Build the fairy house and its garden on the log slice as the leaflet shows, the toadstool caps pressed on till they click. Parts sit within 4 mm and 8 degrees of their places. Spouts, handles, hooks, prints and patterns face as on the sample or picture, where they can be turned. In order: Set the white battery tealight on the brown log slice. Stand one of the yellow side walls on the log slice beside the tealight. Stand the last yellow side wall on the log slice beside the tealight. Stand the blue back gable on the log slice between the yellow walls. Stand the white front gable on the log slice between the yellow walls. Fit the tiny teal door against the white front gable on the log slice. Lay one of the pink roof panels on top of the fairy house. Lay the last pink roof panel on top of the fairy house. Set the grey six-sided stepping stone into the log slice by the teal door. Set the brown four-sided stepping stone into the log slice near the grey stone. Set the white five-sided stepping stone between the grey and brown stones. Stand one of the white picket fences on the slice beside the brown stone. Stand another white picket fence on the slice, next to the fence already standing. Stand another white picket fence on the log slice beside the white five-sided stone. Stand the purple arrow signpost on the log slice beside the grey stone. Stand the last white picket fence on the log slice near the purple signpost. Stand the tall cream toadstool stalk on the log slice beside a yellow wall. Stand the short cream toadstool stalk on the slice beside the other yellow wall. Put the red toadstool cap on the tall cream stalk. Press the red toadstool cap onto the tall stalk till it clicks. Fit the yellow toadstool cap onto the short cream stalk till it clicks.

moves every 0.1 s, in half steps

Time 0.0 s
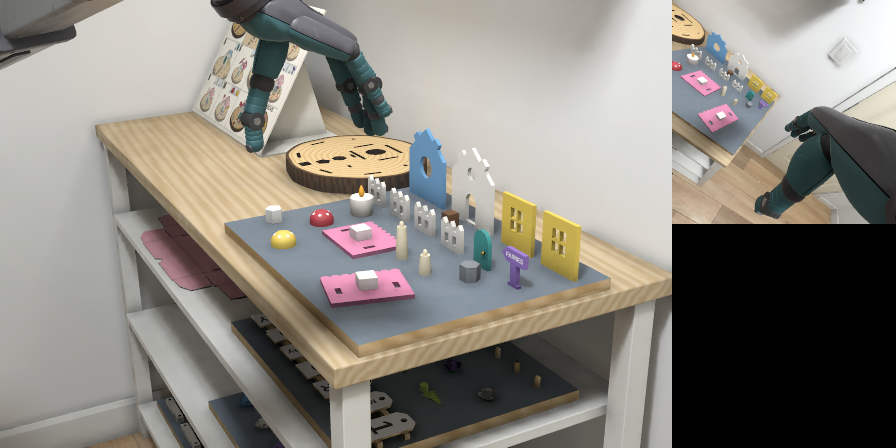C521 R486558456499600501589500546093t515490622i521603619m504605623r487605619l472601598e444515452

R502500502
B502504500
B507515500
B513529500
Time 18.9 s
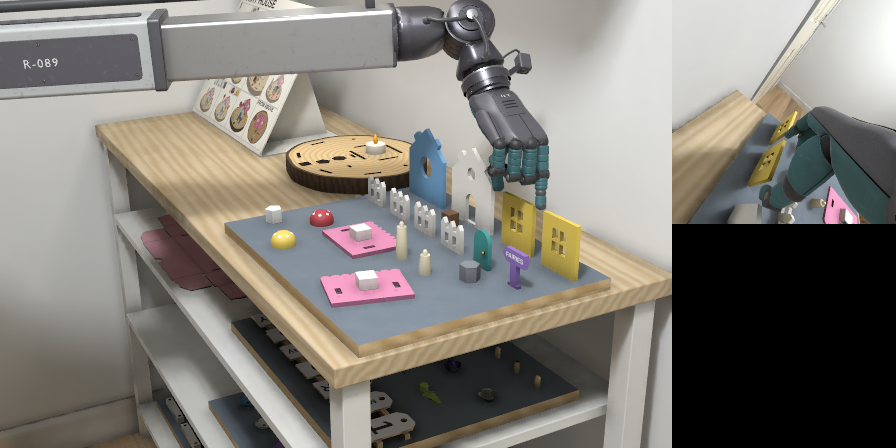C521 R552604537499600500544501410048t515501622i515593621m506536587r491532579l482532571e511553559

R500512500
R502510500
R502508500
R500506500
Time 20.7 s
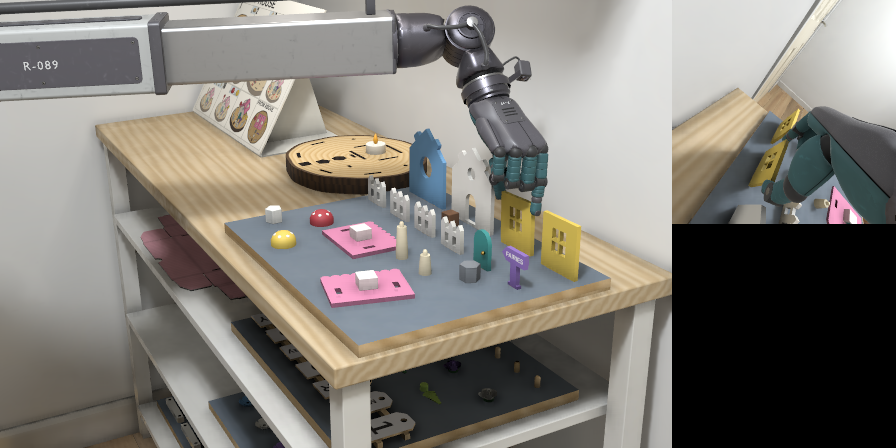C521 R552606537499600500544500410035t515507622i516582623m506533582r492530574l483531565e512555559

Rt502530494m500499496r500499496l501499496
Rt502529495m500499496r500499496l500499496
R500490500m500499496r500499496
R500472500m500499496r500499496
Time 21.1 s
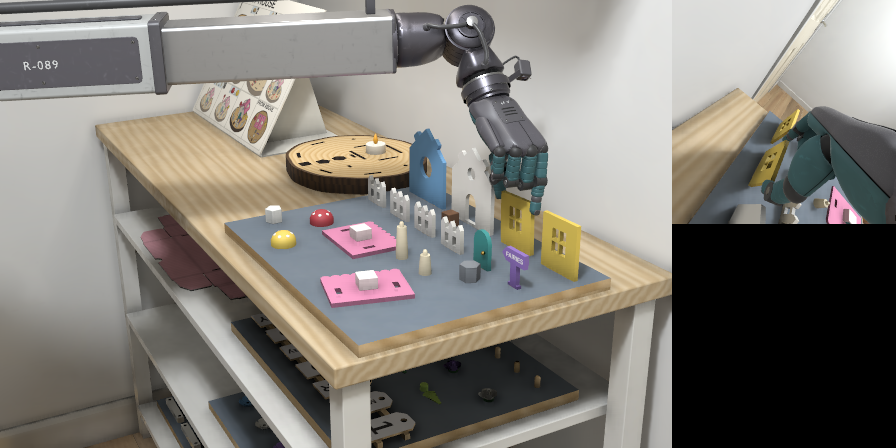C521 R552606537499600500544500410035t515507623i515582623m506532577r492529570l484530560e511554559

R500446502m500500496r500499496l501501499
R500424502
R488422510500498498500m500500497r500500497l500501499
R470434526500496500500
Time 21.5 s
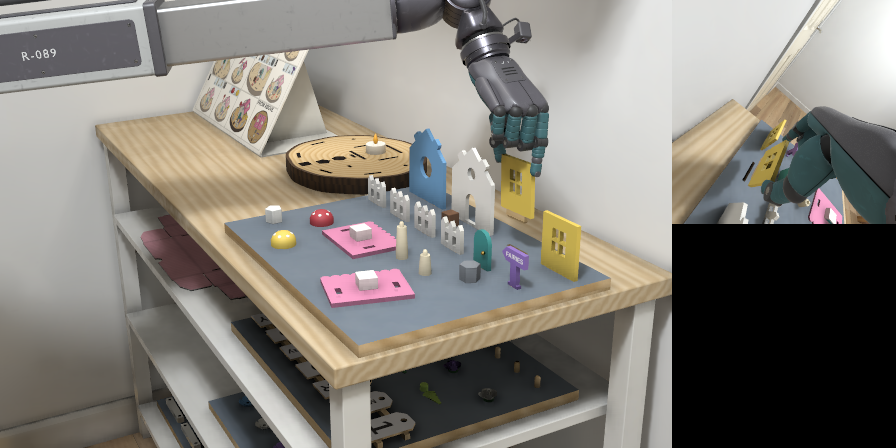C521 R551591538500600500545500411035t516507623i515582623m507532572r492528566l484531557e510542560

R449456544500490500500t501530494m500501498
R434480559500480500500
R427492567500472500500r500501498
R429498566500466502500
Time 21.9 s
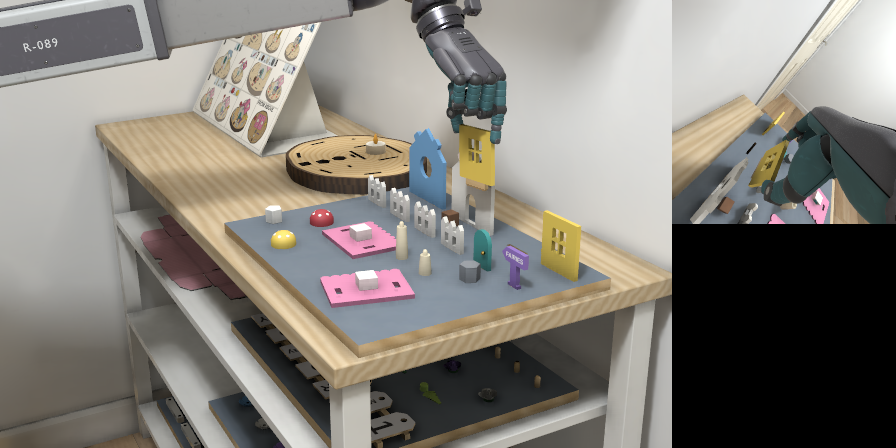C521 R537584550500600500557500418035t515507623i515582623m507533570r492528565l483531557e493537568

R431500568500464502500
R436500571500466502500
R438500573500466502500
R439500575500464500500
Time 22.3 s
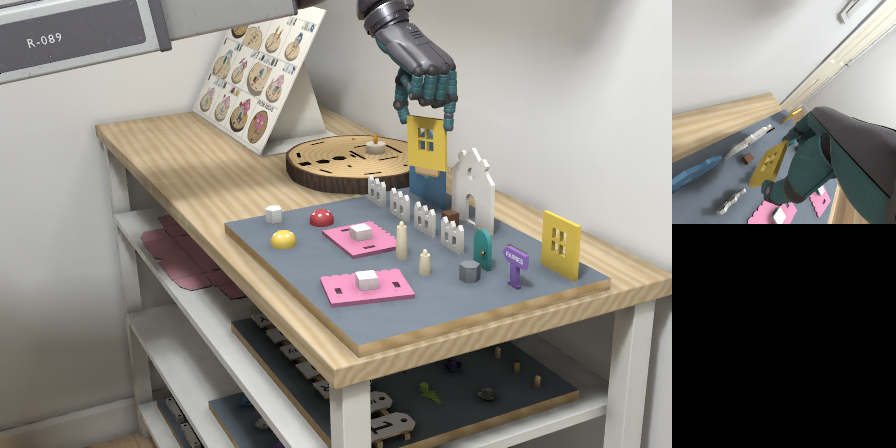C521 R522584565499600499577500436035t515507623i515582623m507533570r492529564l483531557e474537576

R445502577500464500500
R448504581500466502500
R452506582500466502500
R457506585502464502500
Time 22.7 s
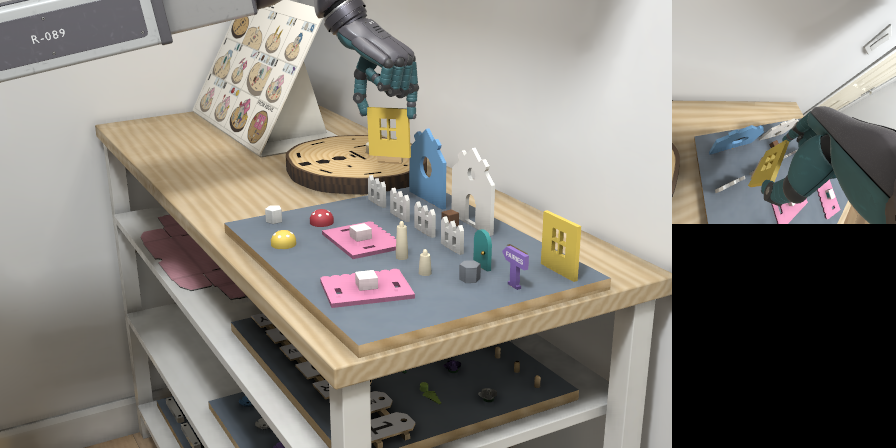C521 R510585583499600498591500459035t515507623i515582623m507533570r492529564l483531557e460538585

R464506588502464502500
R468506589500464502500
R474506590500466502500
R481506593502466502500
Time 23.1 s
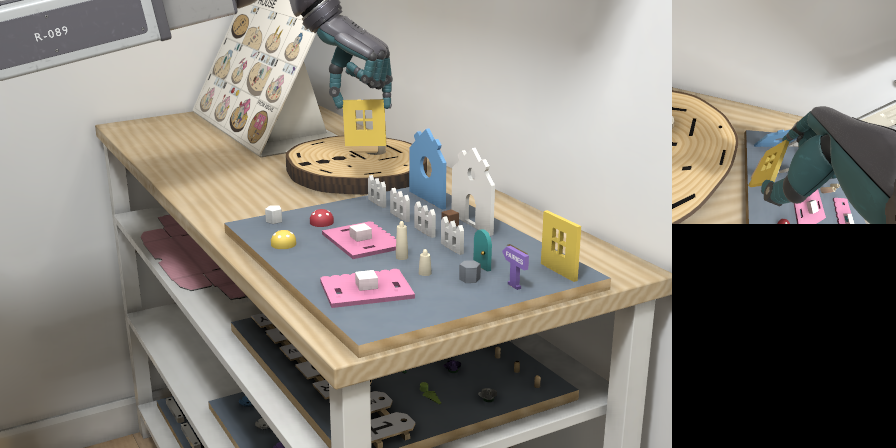C521 R502586603499600498599501485035t515507623i515582623m507533570r492529564l483531557e452539595

R487508594502464502500
R491510595500464502500
R498510596500466502500
R502510597502466502500
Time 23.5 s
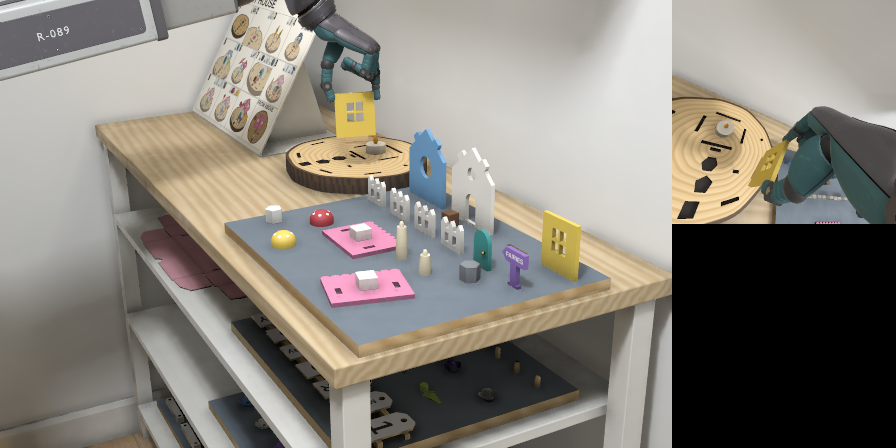C521 R499588624498600497599502512035t515507623i515582623m507533570r492529564l483531557e451540607

R508510596502464502500
R512512595502464502500
R516516595502470502500
R518520594502476502500
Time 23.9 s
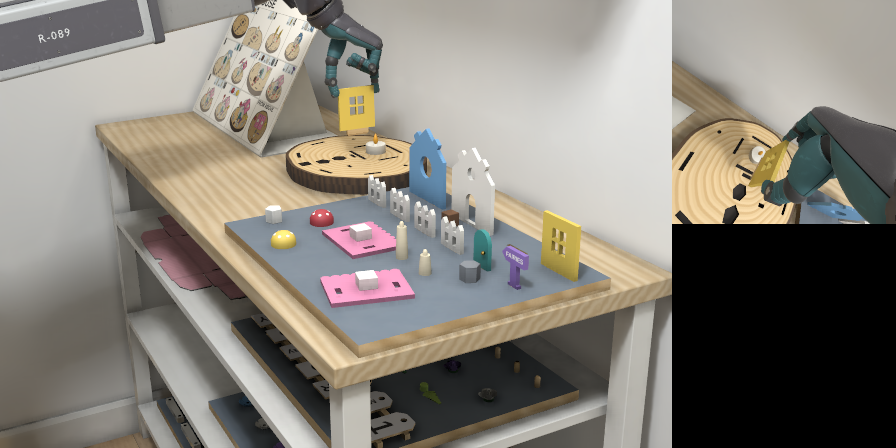C521 R501591646498600497593503537035t515507623i515582623m507533570r492529564l483531557e456542620

R518524574502484502500
R514530550502492500500
R509528525
R505522507
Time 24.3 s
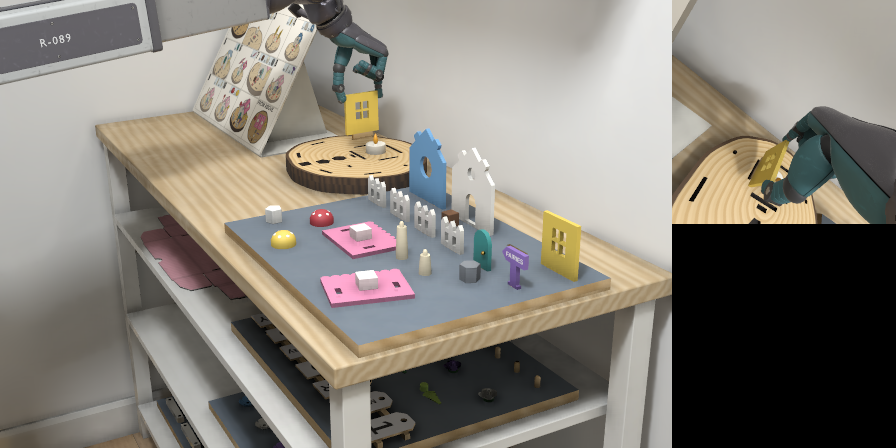C521 R503596657498600497590503544035t515507623i515582623m507533570r492529564l483531557e460547629

R502512500
Rt500529494r499500498
hold
hold
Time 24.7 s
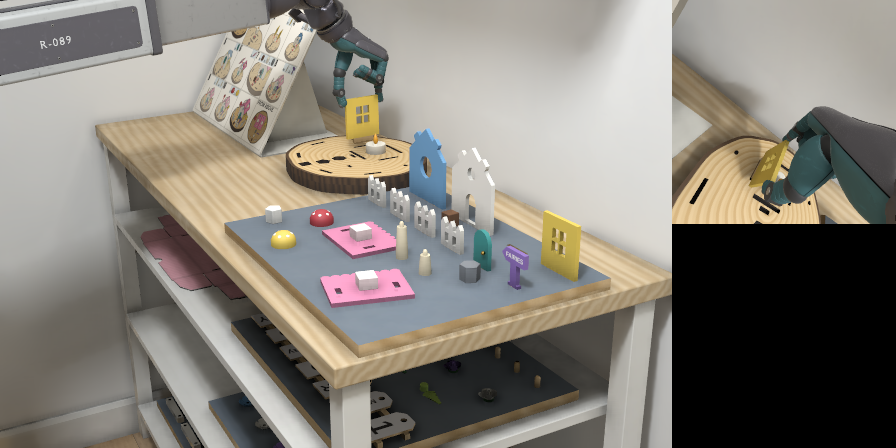C521 R503598658498600498590503544035t515507623i515582623m507533570r492529564l483531557e460548629

hold
hold
R504500497
hold
R502500498
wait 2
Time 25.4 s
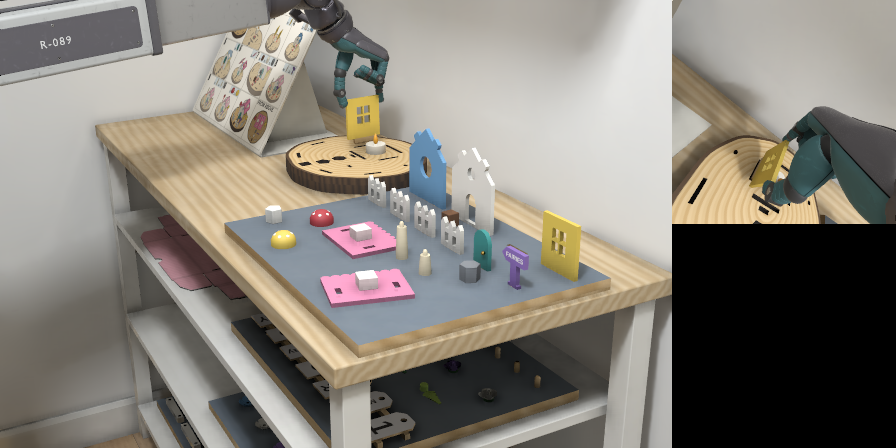C521 R503598658498600498590503544035t514507623i515582623m507533570r492529564l483531557e460548629

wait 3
R502500500500500502500t502529494
R502504500500502502500
R502506498500502502500
R502506498
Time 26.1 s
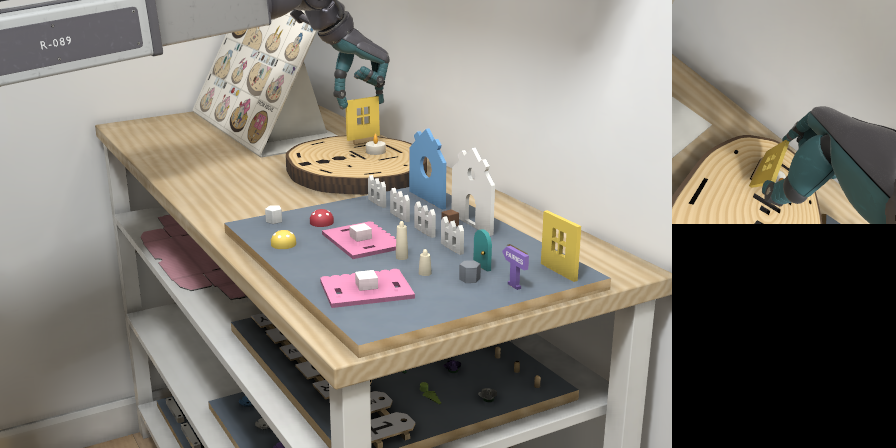C521 R503599658497600498590504543035t514507623i515582623m507533570r492529564l483531557e461548629

R502504500
R502504500
R502506500
R502508498
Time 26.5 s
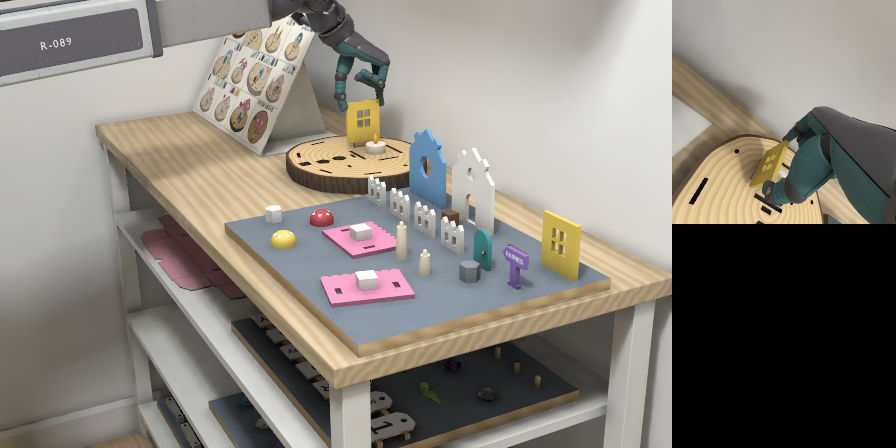C521 R503600658497600498590504543035t514507623i515582623m507533570r492529564l483531557e461549629

R502508498
R502510500
R500512500t503529494
R500514500
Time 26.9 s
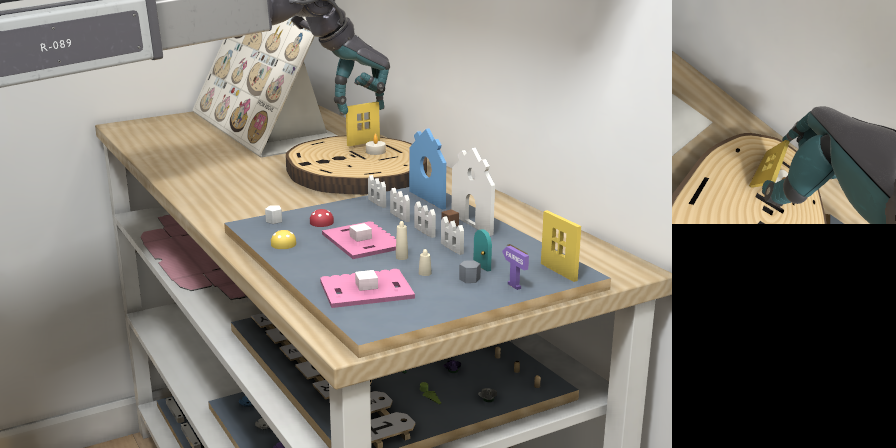C521 R503602658497600498590504543035t514507623i515582623m507533570r492529564l483531557e461551629

R502514500
hold
R502508498
hold
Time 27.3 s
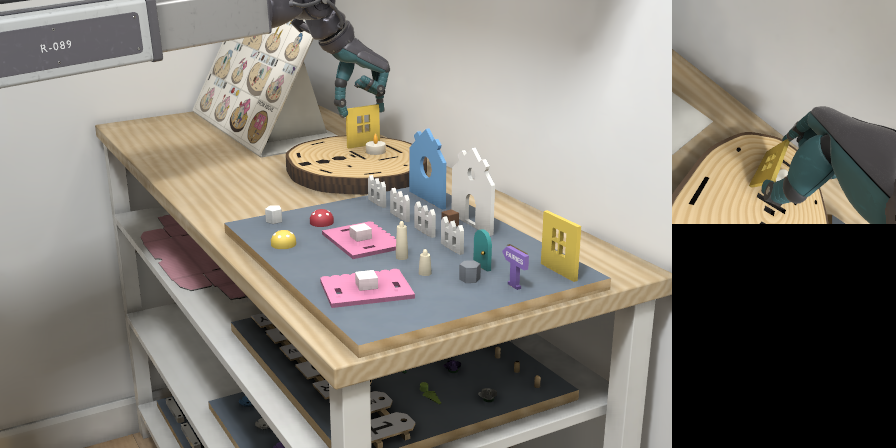C521 R503603658497600498590504543035t515508623i515582623m507533570r492529564l483531557e461552629

hold
R500506500t501522497i502476498r500500499
R500504500t500508500i500492500
Rt500499500i500501500r499500500l499500500
R502502500r499500500l499500500
R502500498t500499500r500500499l501500500
R502498498i501500500r501500500l501500500
Rt500498500i500502500
R502494500t500495500i500507499m500500505r500500503l500500502
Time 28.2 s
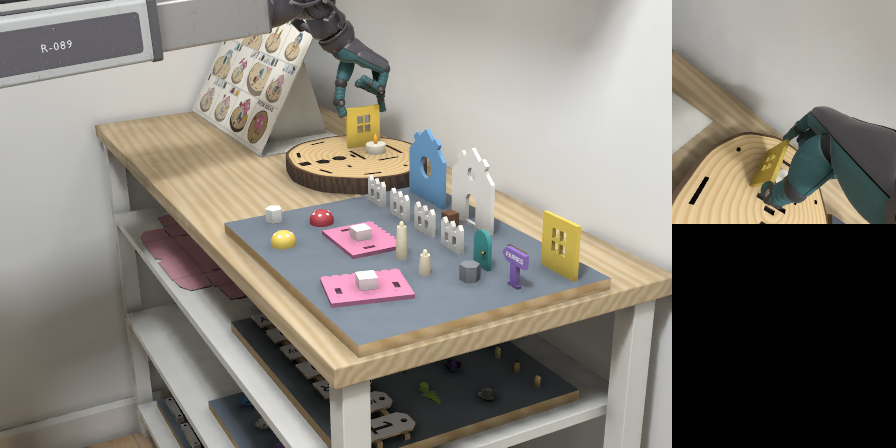C521 R503603658497600498590504543040t515505623i515586623m507533570r492529564l482531556e461552629

R502480498t500493499i500509498m500501510l500500508
R504468491t500492499i500510498m500502511r499502509l500501510
R517468462500504500500t500495500m500503510l500501505
R529474429500510500500t500499500i500503499m500502507r500501504l501500505
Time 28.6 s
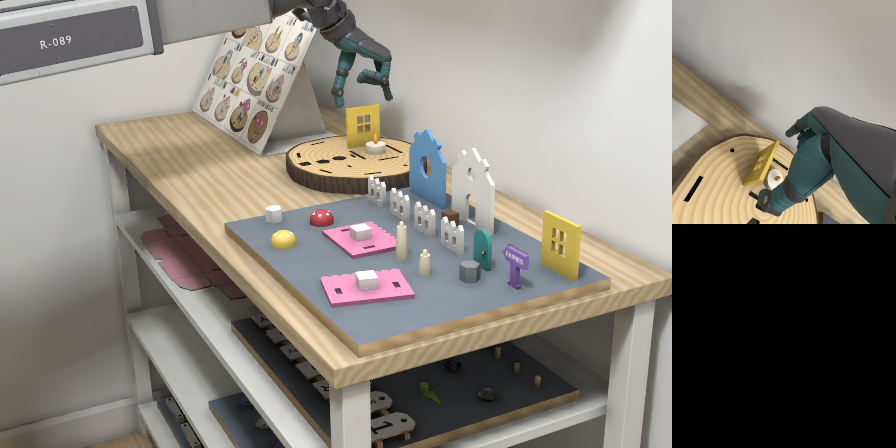C521 R505597654497600498591504542054t515496622i515597621m507534582r492530573l482531565e462547626

R536480412502518500500m500502505r500501503l500500505
R539482405502526498500r500501503
R539486403500532498500r500501503
R539490403500534498500l500501502
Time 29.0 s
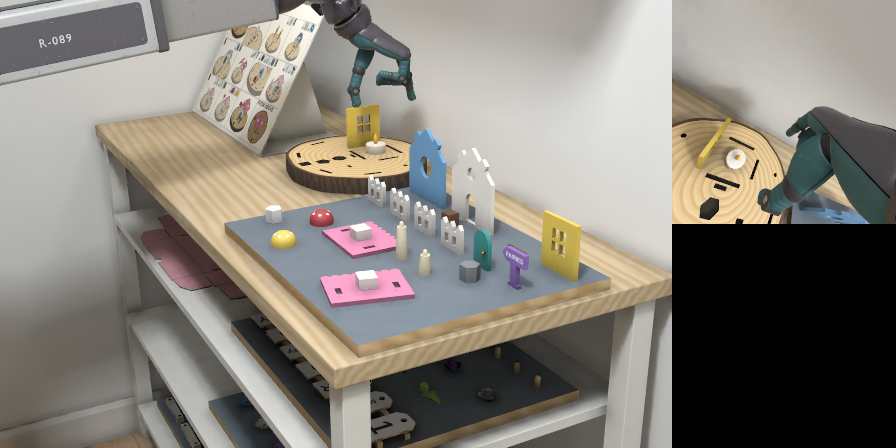C521 R512593637497600500596503528055t515497622i515597620m507536586r492531576l482531569e466544612

R539492403500534498500
R539492403499534496500
R539492405499534496500
R539492403500534498500
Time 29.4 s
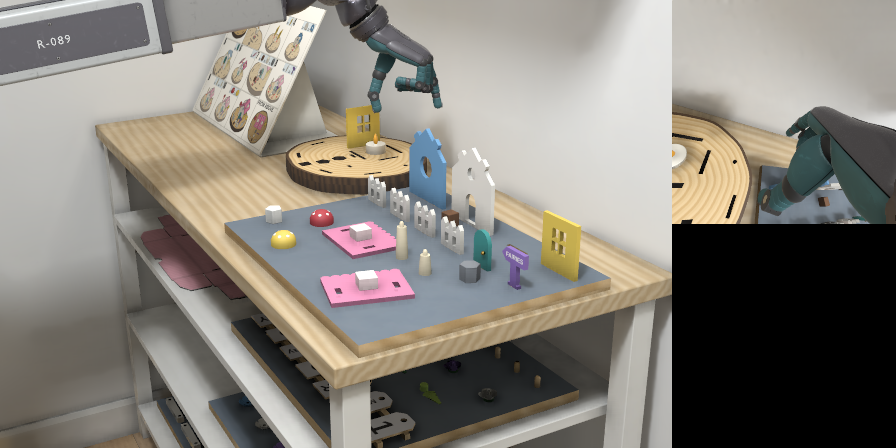C521 R521591613500600501600500499055t515497622i515597620m507536587r492531578l482532570e471543599

R539494403500534498500
R541496403500536498500
R541496403500536498500
R539496405500534498500
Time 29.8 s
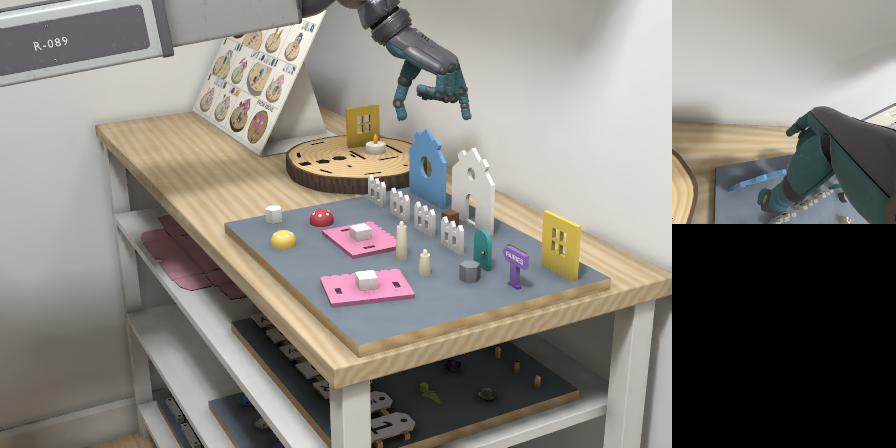C521 R530590591501600501596499473055t515497622i515597620m507536587r492531578l482532570e478542587

R539496405502534498500
R539498405502534498500
R539500405500534498500
R539500405500534498500
